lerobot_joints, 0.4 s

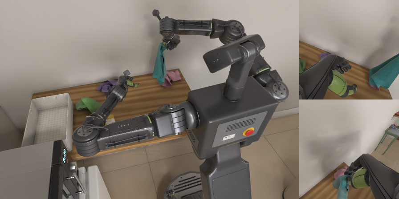R joints 118 -6 -91 69 76 -107 147, 540 73 1241, 44 25 -87, 37 -93 -8, 0, tips 10 38 125, 21 52 126, 4 54 128, -13 47 122, -28 49 110. L joints 54 95 -64 128 54 -20 104, 458 279 1094, 35 -76 -54, -91 -42 0, 47, tips 15 -16 124, 21 -78 125, 4 -77 125, -13 -78 122, -28 -80 109. Torso joints 467. Base. Camera -444 442 1863, 68 -19 -71, -29 -95 -3
{"right_j1.pos": 118.1, "right_j2.pos": -6.3, "right_j3.pos": -91.0, "right_j4.pos": 69.0, "right_j5.pos": 75.7, "right_j6.pos": -107.0, "right_j7.pos": 147.5, "right_grip.pos": 0, "right_thumb_x.pos": 9.7, "right_thumb_y.pos": 37.8, "right_thumb_z.pos": 124.8, "right_index_x.pos": 20.9, "right_index_y.pos": 52.3, "right_index_z.pos": 125.8, "right_middle_x.pos": 4.4, "right_middle_y.pos": 54.2, "right_middle_z.pos": 127.7, "right_ring_x.pos": -12.6, "right_ring_y.pos": 47.3, "right_ring_z.pos": 121.9, "right_little_x.pos": -27.7, "right_little_y.pos": 48.9, "right_little_z.pos": 109.5, "left_j1.pos": 54.5, "left_j2.pos": 94.5, "left_j3.pos": -64.1, "left_j4.pos": 128.2, "left_j5.pos": 54.4, "left_j6.pos": -19.6, "left_j7.pos": 103.5, "left_grip.pos": 49, "left_thumb_x.pos": 15.1, "left_thumb_y.pos": -15.8, "left_thumb_z.pos": 124.2, "left_index_x.pos": 20.8, "left_index_y.pos": -78.1, "left_index_z.pos": 125.1, "left_middle_x.pos": 4.1, "left_middle_y.pos": -77.4, "left_middle_z.pos": 125.0, "left_ring_x.pos": -12.7, "left_ring_y.pos": -77.9, "left_ring_z.pos": 121.8, "left_little_x.pos": -27.9, "left_little_y.pos": -80.4, "left_little_z.pos": 109.3, "t1.pos": 467.4, "forward.pos": 0.0, "left.pos": 0.0, "turn_left.pos": 0.0}

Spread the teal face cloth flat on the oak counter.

{"right_j1.pos": 118.5, "right_j2.pos": -7.2, "right_j3.pos": -91.7, "right_j4.pos": 65.9, "right_j5.pos": 78.8, "right_j6.pos": -107.7, "right_j7.pos": 155.0, "right_grip.pos": 0, "right_thumb_x.pos": 17.8, "right_thumb_y.pos": 62.4, "right_thumb_z.pos": 115.6, "right_index_x.pos": 19.9, "right_index_y.pos": 40.9, "right_index_z.pos": 121.3, "right_middle_x.pos": 4.8, "right_middle_y.pos": 43.2, "right_middle_z.pos": 122.6, "right_ring_x.pos": -12.6, "right_ring_y.pos": 47.2, "right_ring_z.pos": 121.9, "right_little_x.pos": -27.6, "right_little_y.pos": 48.9, "right_little_z.pos": 109.5, "left_j1.pos": 56.0, "left_j2.pos": 91.0, "left_j3.pos": -68.1, "left_j4.pos": 131.8, "left_j5.pos": 28.3, "left_j6.pos": -24.4, "left_j7.pos": 130.9, "left_grip.pos": 49, "left_thumb_x.pos": 15.1, "left_thumb_y.pos": -15.9, "left_thumb_z.pos": 124.2, "left_index_x.pos": 20.9, "left_index_y.pos": -78.2, "left_index_z.pos": 124.7, "left_middle_x.pos": 4.1, "left_middle_y.pos": -78.0, "left_middle_z.pos": 125.1, "left_ring_x.pos": -12.3, "left_ring_y.pos": -77.8, "left_ring_z.pos": 121.7, "left_little_x.pos": -27.8, "left_little_y.pos": -80.6, "left_little_z.pos": 109.3, "t1.pos": 467.4, "forward.pos": -0.1, "left.pos": 0.0, "turn_left.pos": 0.0}
